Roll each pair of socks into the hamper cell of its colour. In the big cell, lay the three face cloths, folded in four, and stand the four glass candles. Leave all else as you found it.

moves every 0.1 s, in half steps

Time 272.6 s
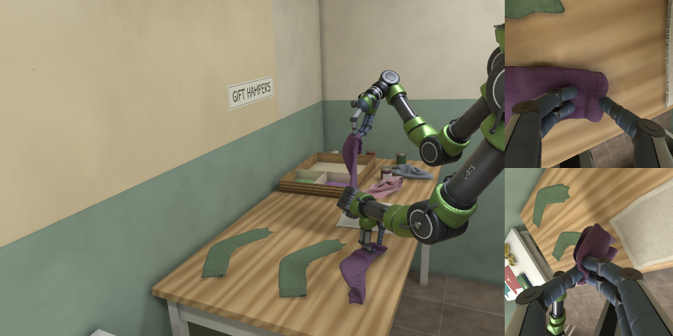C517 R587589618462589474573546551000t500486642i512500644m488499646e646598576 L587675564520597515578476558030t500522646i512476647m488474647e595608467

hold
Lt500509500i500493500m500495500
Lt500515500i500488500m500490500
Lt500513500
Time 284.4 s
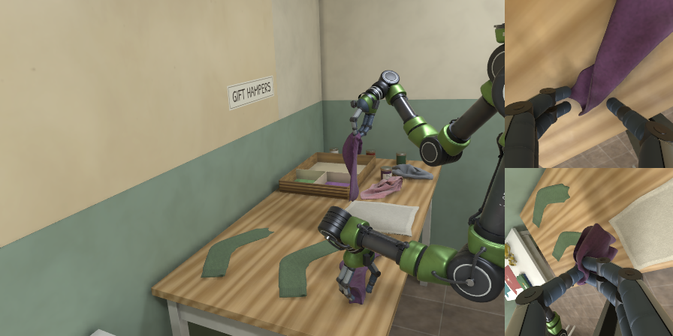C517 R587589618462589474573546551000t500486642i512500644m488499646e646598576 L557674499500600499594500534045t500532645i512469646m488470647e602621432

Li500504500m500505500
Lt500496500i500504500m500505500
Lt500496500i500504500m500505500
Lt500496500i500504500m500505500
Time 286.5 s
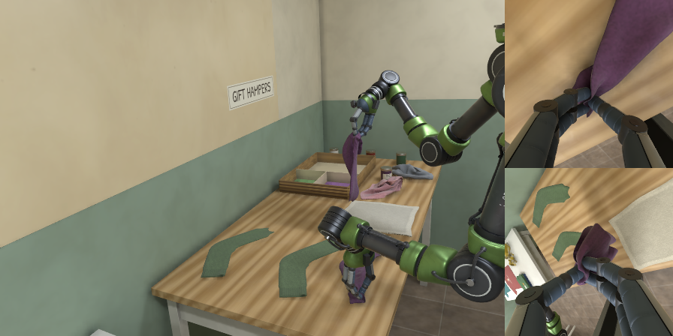C517 R587589618462589474573546551000t500486642i512500644m488499646e646598576 L557674499500600499594500534000t500508647i512495648m488494648e602621432

Lt500482491i500512494m500516493
Lt500473485i500518490m500522489
Lt500472483i500520489m500524487
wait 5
L502490499500496500500
L502478501500490500500
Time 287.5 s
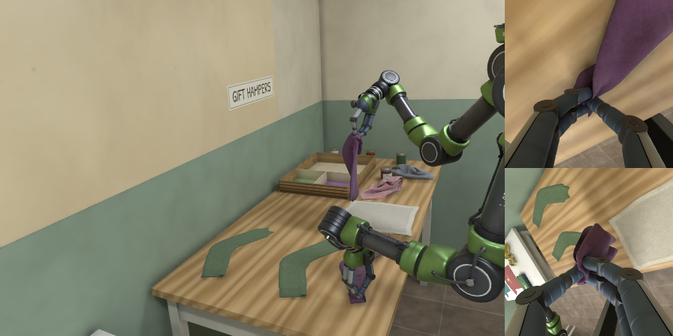C517 R587589618462589474573546551000t500486642i512500644m488499646e646598576 L557674499500600499594500535000t500506646i512496647m488495648e602621432

L504462505500484500500
L506450507502480501500
L505444511502476501500
L505440511500474500500
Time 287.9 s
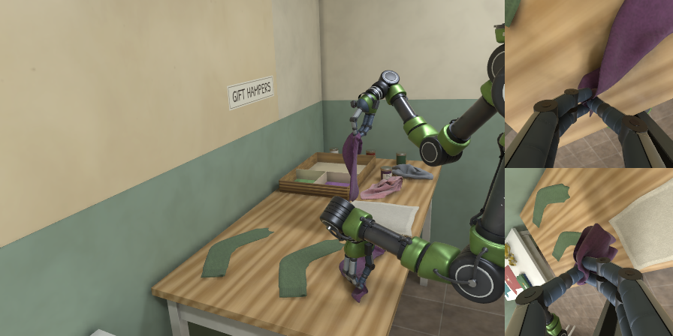C517 R587589618462589474573546551000t500486642i512500644m488499646e646598576 L558666500499600500589500545000t500506646i512496647m488495648e603621432

L502440514500472500500
L500440516500474500500
L500448516502478499500
L501460512502482499500
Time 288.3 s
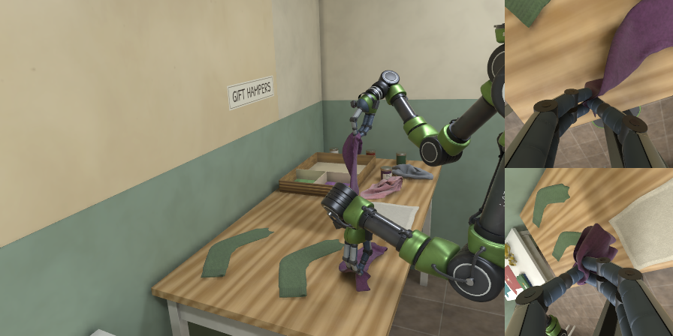C517 R587589618462589474573546551000t500486642i512500644m488499646e646598576 L558657503500600500582500557000t500506646i512496647m488495648e602621433

L500474506500488500500
hold
hold
hold
hold
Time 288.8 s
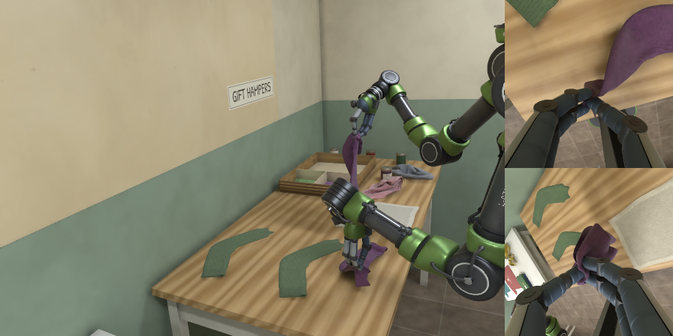C517 R587589618462589474573546551000t500486642i512500644m488499646e646598576 L558655504500600499580501560000t500506646i512496647m488495648e602621433

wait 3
L503506495499500498500
L504516491497500497500
L501530487492500494500
L496538487491500490500
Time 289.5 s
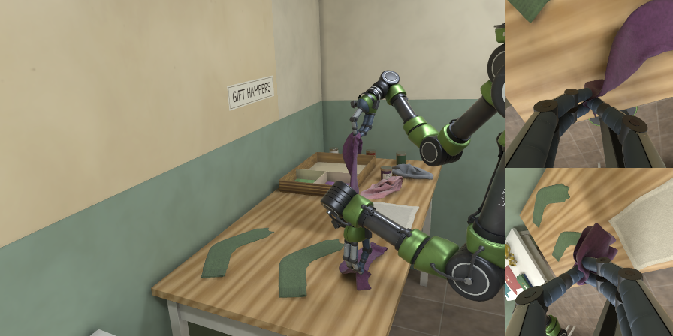C517 R587589618462589474573546551000t500486642i512500644m488499646e646598576 L558658503502600497580500560000t500506646i512496647m488495648e602621433

L482538488493500490500
L468534490497500488500
L459530493501500487500
L455528494503500487500
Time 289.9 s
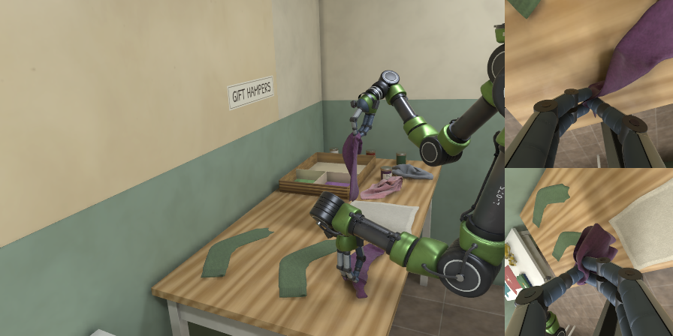C517 R587589618462589474573546551000t500486642i512500644m488499646e646598576 L553664502509600495580496560000t500506646i512496647m488495648e598620435

L453528496503502489500
L453528495506504490500
L455530494506506492500
L455530494508506492500
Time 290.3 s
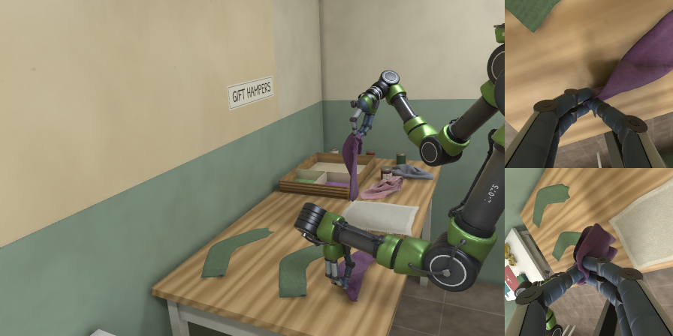C517 R587589618462589474573546551000t500486642i512500644m488499646e646598576 L546669502514599497581490558000t500506646i512496647m488495648e592618439

L459534495508506492500
L462536496509506493500
L470534496507506496500
L478528496505506496500
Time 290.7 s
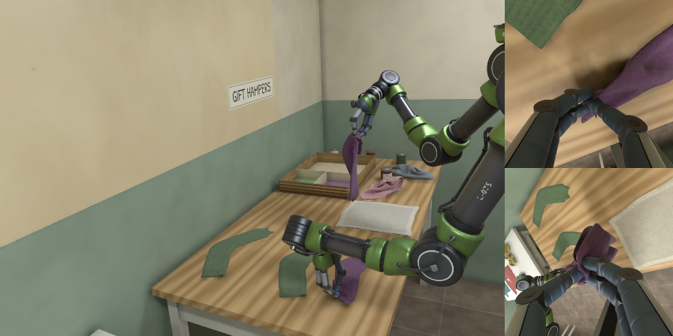C517 R587589618462589474573546551000t500486642i512500644m488499646e646598576 L540674501518598501582484555000t500506646i512496647m488495648e586616441

L487518497504504499500
hold
L499502496
hold
hold
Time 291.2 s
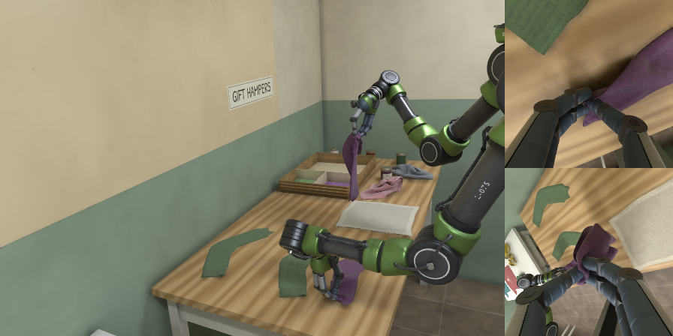C517 R587589618462589474573546551000t500486642i512500644m488499646e646598576 L539676501519598502583483554000t500506646i512496647m488495648e584615442

hold
Lt500478486i500516491m500520489
Lt500495495i500500497m500503496
Lt500513499i500488499m500484499
Lt500520500i500481500m500483499
Lt500525501i500475501m500477500
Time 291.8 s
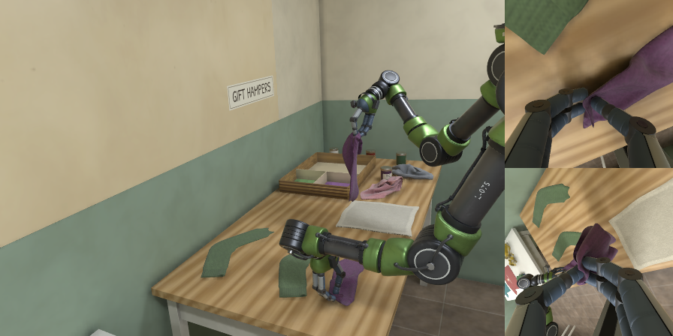C517 R587589618462589474573546551000t500486642i512500644m488499646e646598576 L539676501519598502583483554013t500516645i512487646m488485646e584615442

Lt500514500i500484501m500486500
Li500493500m500493500
Li500499500
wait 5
L497500497499500502500
